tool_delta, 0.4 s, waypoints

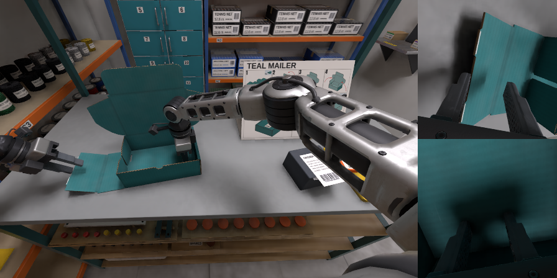R -89 485 397, 0 100 0, -24 0 97, 40. L -433 441 321, 45 85 27, 84 -51 18, 42. Base. Head -15 45. Camera 500, 0 70 71, 100 0 0

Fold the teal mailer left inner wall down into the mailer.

R500499512500500500499 L499538524534486505499 B500500500
